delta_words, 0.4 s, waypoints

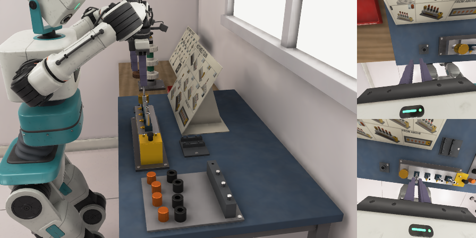R -134 431 1245, 0 100 0, 16 0 -99, 11. L -197 448 1488, 0 100 0, 24 0 -97, 21. Base. Camera 627, 0 43 90, 100 1 0

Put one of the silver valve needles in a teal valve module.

R down 26 close 10 L up 1 tipaway 0 B500500500
